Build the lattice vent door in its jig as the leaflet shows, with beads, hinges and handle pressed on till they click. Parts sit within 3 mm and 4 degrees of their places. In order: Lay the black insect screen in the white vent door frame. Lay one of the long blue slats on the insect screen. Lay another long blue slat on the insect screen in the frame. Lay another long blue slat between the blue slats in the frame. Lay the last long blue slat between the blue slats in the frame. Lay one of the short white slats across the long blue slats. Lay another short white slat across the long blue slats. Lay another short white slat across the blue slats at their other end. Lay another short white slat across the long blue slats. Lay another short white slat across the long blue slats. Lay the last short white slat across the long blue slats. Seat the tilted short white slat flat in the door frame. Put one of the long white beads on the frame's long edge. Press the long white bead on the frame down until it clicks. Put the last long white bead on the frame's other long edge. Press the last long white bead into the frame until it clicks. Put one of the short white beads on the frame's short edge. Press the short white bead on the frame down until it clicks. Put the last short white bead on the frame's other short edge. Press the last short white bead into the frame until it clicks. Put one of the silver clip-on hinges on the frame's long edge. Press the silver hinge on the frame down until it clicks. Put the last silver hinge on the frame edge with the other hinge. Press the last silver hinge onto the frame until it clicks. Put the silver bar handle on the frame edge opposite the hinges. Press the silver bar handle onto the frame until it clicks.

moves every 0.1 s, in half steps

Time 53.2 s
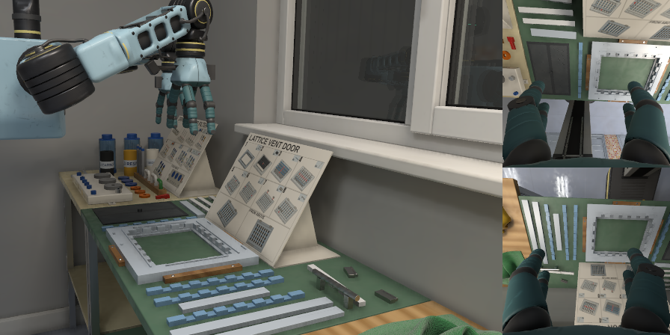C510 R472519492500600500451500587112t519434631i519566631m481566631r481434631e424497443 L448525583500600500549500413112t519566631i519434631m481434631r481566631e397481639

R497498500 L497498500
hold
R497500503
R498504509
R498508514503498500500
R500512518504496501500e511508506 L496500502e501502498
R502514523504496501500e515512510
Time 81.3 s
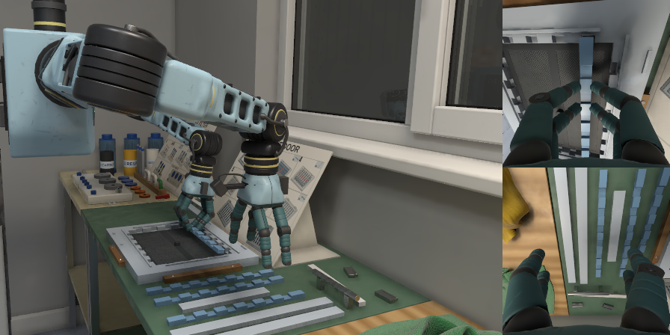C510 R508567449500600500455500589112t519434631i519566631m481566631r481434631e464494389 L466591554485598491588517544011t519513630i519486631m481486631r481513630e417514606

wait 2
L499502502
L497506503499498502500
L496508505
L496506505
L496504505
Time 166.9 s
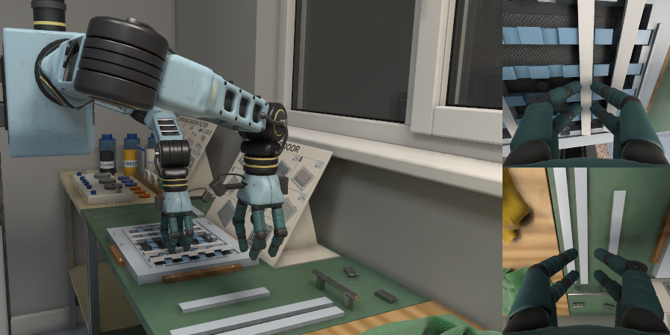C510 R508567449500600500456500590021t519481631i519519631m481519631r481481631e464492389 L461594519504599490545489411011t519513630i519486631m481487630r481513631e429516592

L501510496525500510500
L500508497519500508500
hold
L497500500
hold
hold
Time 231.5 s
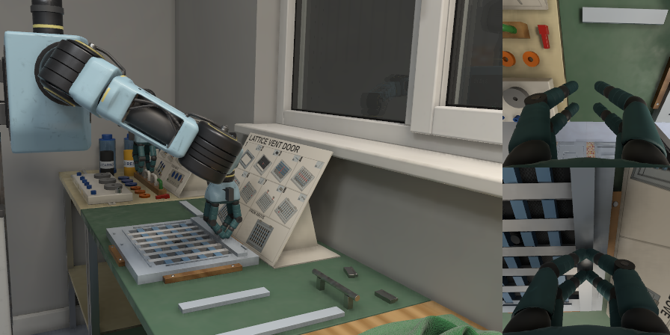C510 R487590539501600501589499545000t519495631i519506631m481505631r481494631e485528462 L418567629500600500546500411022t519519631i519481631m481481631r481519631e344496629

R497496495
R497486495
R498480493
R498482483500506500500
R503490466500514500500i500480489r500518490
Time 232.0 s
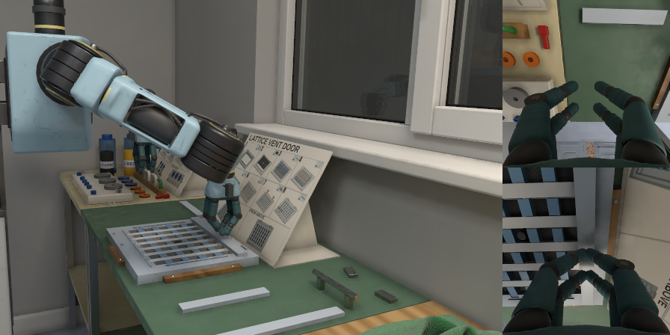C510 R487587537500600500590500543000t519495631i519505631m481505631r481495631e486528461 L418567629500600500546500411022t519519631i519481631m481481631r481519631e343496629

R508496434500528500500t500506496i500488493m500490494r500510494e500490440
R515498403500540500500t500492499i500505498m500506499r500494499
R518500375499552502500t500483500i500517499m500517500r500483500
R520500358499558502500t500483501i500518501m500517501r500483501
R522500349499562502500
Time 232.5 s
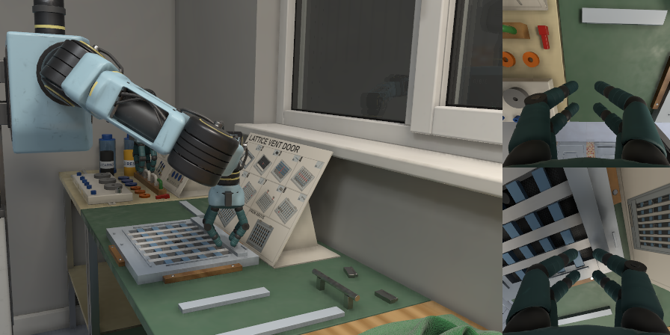C510 R491587512500600500600500509024t519479631i519519631m481519631r481481631e483524440 L418567629500600500546500411022t519519631i519481631m481481631r481519631e343496629

R523500347500564500500
R523500347499564502500m500503500
R522500349499564502500i500501500
R522498349497564500500
R522498349497564500500
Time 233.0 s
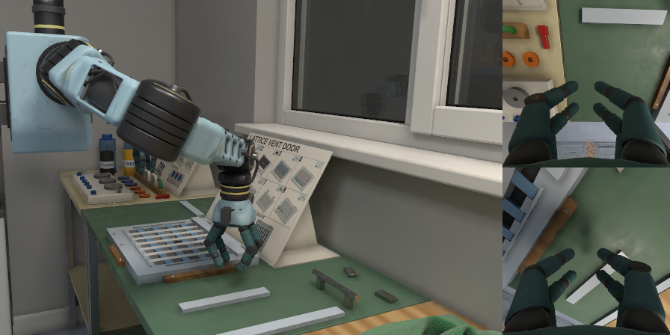C510 R496587478500600500591500459031t519476631i519523631m481523631r481477631e471510412 L418567629500600500546500411022t519519631i519481631m481481631r481519631e343496629

R522498349499562502500
R523498350500562500500
R522498352498562499500
R520498358498560499500
R517498376497552500500e458454481
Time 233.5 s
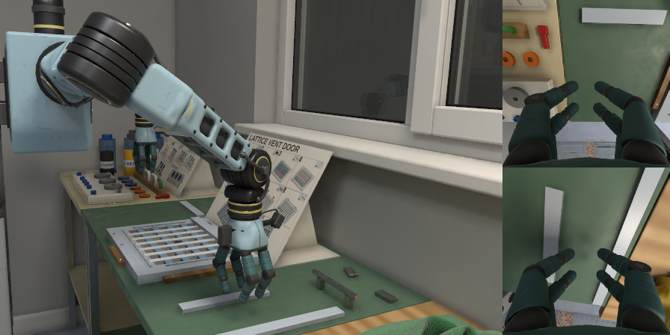C510 R502587445500600500562500421031t519476631i519523631m481523631r481477631e457491401 L418567629500600500546500411022t519519631i519481631m481481631r481519631e343496629

R515498398499542502500
R510498428500530500500
R504500454500520500500
R501502477498510499500
R499504492
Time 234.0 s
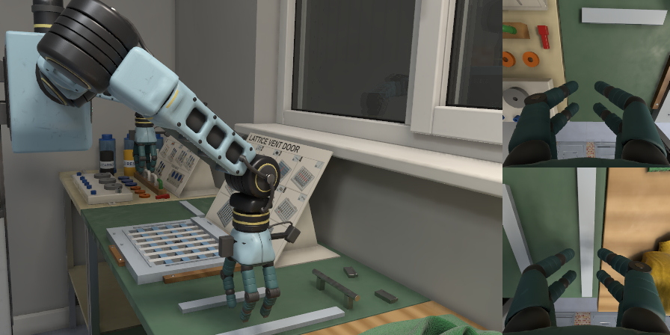C510 R504587432500600501546501411031t519476631i519523631m481523631r481477631e452486399 L418567629500600500546500411022t519519631i519481631m481481631r481519631e343496629

hold
hold
hold
hold
hold
R498500499
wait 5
R497500503
hold
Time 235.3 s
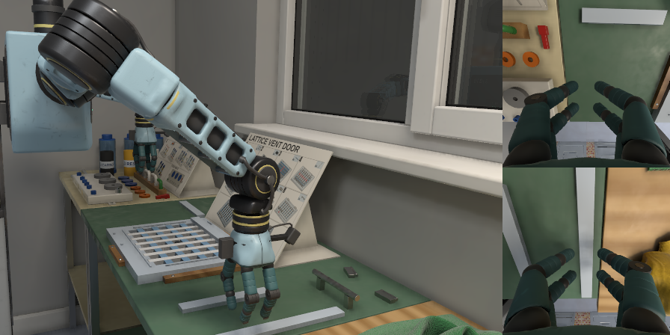C510 R504587432500600500546500411031t519476631i519523631m481523631r481477631e452487399 L418567629500600500546500411022t519519631i519481631m481481631r481519631e343496629

hold
hold
R500514500
R502530501
R500542503
R499544502
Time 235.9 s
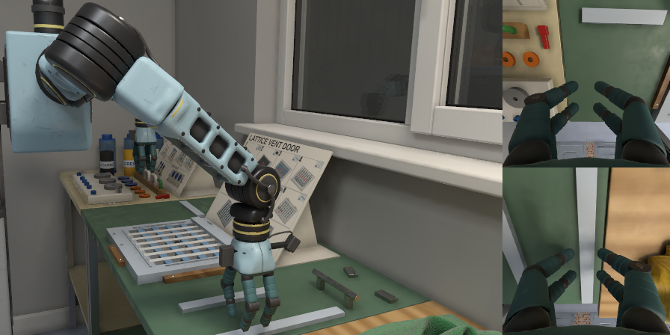C510 R504592433500600500546500411031t519476631i519523631m481523631r481477631e455489400 L418567629500600500546500411022t519519631i519481631m481481631r481519631e343496629

R497536500
R497526500
R497514500
hold
hold
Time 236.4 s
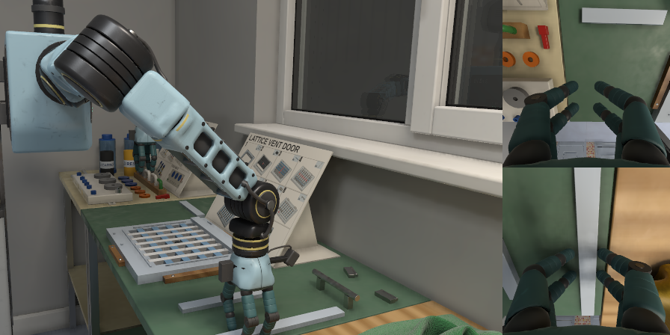C510 R504597433500600500546500411031t519476631i519523631m481523631r481477631e456492400 L418567629500600500546500411022t519519631i519481631m481481631r481519631e343496629

hold
Rt500505500i500495500m500495500r500505500
hold
Rt500505500i500495500m500495500r500505500
Rt500505500i500495500m500495500r500505500
Rt500502499i500496499m500497499r500503499
Rt500506498i500490497m500490497r500510497
Rt500509496i500484494m500484494r500515494
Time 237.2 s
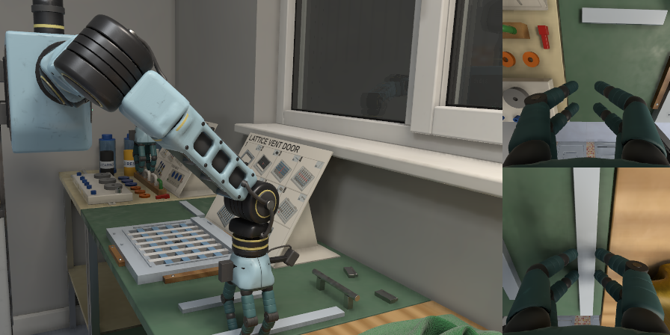C510 R504597433500600500546500411021t519482631i519519631m481519631r481481631e456492400 L418567629500600500546500411022t519519631i519481631m481481631r481519631e344496629

Rt500510496i500483493m500483493r500517493
Rr500516494
Ri500484494m500484494
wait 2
R500488500
R500472500
R500454500
R499442502
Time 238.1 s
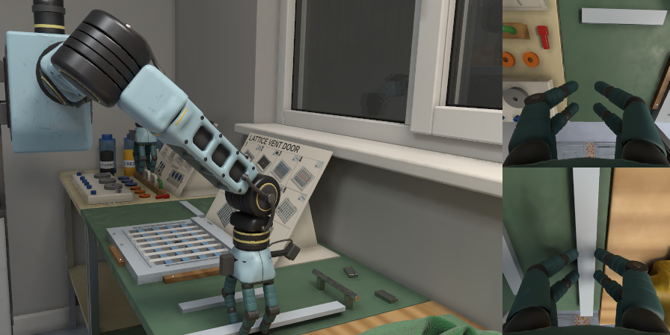C510 R504595433500600500546500411021t519482630i519519631m481519631r481482631e455490400 L418567629500600500546501411022t519519631i519481631m481481631r481519631e343496629

R500436516500492500500
R502432535500480500500
R504430571502460501500
R504432602500442500500
R495438634500426500500
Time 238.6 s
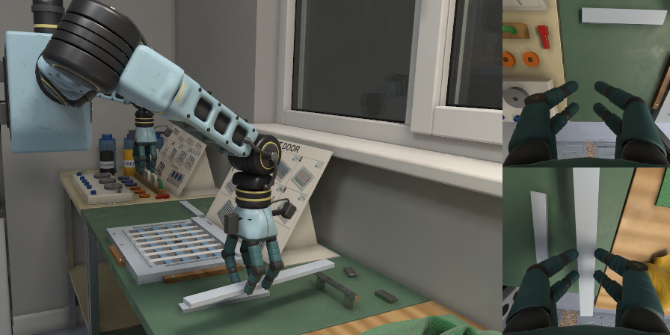C510 R505578444500600500564500423021t519482630i519519631m481519631r481482631e454487399 L418567629500600500546501411022t519519631i519481631m481481631r481519631e344496629

R484448651499416502500
R466468657499410502500
R449484655500410500500
R427494647500408500500
R409496638500410500500e566576571
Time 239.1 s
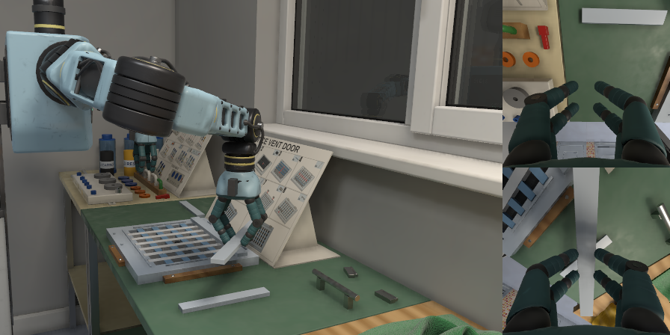C510 R496571478500600498598499481021t519482630i519519631m481519631r481482631e468504409 L418567629500600500546501411022t519519631i519481631m481481631r481519631e343496629

R391498622500408500500
R378500609500412500500
R368514596500428503500
R360530584500450503500
R355548572500472503500
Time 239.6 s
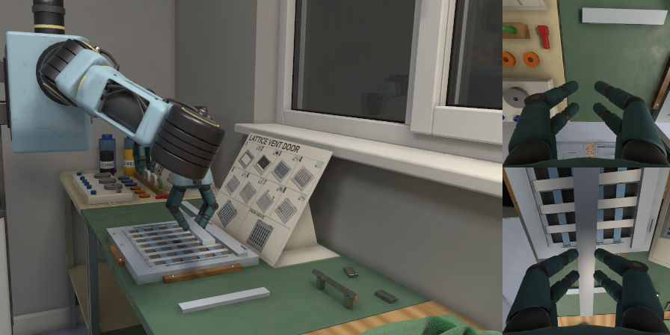C510 R472573501501600498592500539021t519482630i519519631m481519631r481482631e479521429 L418567629500600500546501411022t519519631i519481631m481481631r481519631e343496629

R355558562
R371558549
R392552535e479562569
R424542520e481540544
R451532512
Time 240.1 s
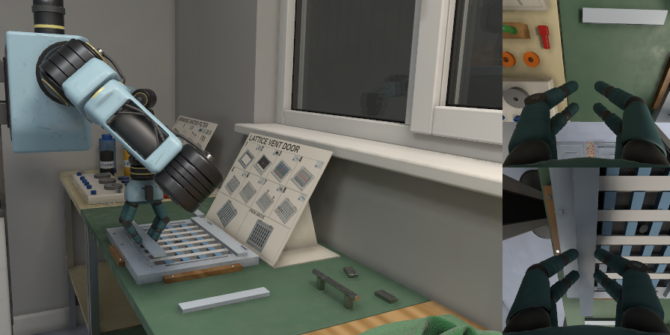C510 R443585513501600497589500546021t519482630i519519631m481519631r481482631e477538448 L418567630500600500546500411022t519519631i519481631m481481631r481519631e343496629

R475520505
R490512499
hold
R500502497
hold
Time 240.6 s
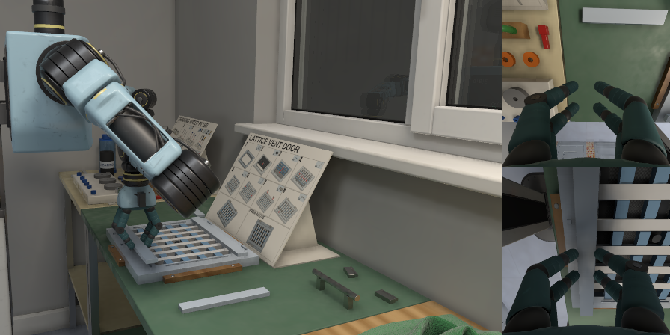C510 R439589514500600498589501546021t519482630i519519631m481519631r481482631e475540449 L418567629500600500546500411022t519519631i519481631m481481631r481519631e343496629

hold
hold
R500500497
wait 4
R500500497
hold
hold
R500502497
R500506497501500498500
R500508497
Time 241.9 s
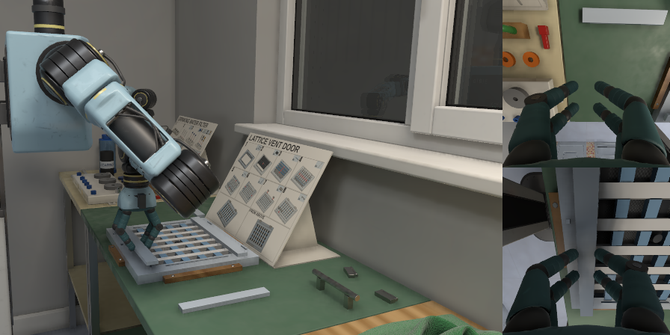C510 R439590514501600498589500546021t519482630i519519631m481519631r481482631e475540449 L418567630500600500546500411022t519519631i519481631m481481631r481519631e343496629

R501506498
R503502500
R504500501
R503500500
R501502496
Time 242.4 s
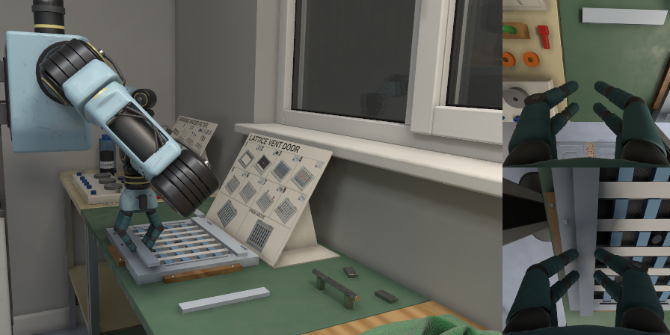C510 R440591515501600498589500546021t519482630i519519631m481519631r481482631e475540448 L418567630500600500546500411022t519519631i519481631m481481631r481519631e343496629

R498504493502500501500
R498506493
R498506496504500501500
hold
hold
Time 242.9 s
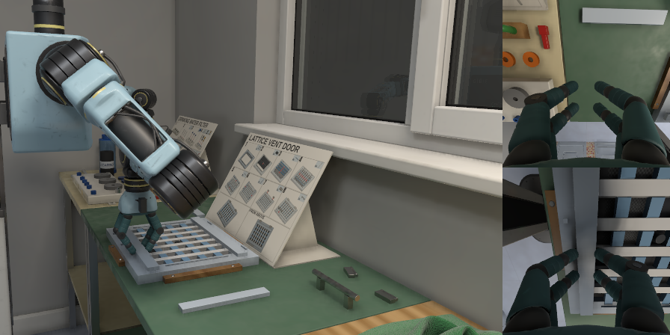C510 R439592514500600500589500546021t519482630i519519631m481519631r481482631e475540446 L418567629500600500546500411022t519519631i519481631m481481631r481519631e343496629

hold
Rt500505499i500491497m500491497r500509497
Rt500501500i500499500m500499500r500501500
Rt500498500i500502500m500502500r500498500
Rt500497500i500503500m500503500r500497500
hold
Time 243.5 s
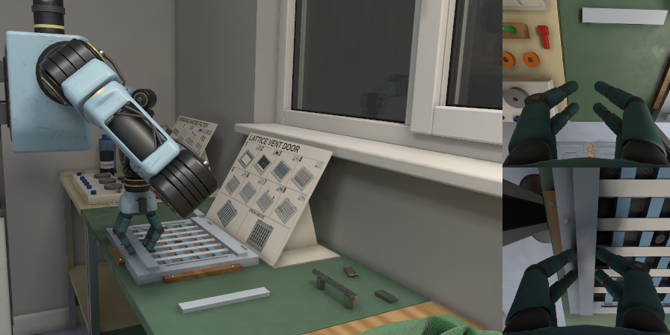C510 R439592514500600500589500546025t519480631i519521631m481521631r481479631e475540446 L418567629500600500546500411022t519519631i519481631m481481631r481519631e343496629

hold
Rt500499500i500501500m500501500r500498500
Rt500499500i500501500m500501500
R500494497t500501500i500497500m500497500r500503500
R500484497t500506499i500491498m500491498r500510498
R500480497t500504500i500496500m500495500r500505500
Rt500504500i500496500m500496500r500504500
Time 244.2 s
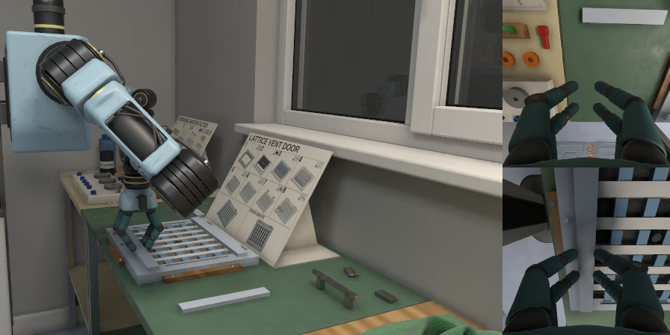C510 R439590514500600500589500546021t519481630i519518630m481518630r481482630e475539446 L418567629500600500546500411022t519519631i519481631m481481631r481519631e343496629

R498494499t500503501i500497501m500497501r500503501
Rt500504501m500497501
Rt500504500i500496500m500496500r500504500
Rt500505500i500496500m500495500r500505500
Rt500505500i500495500m500495500r500505500
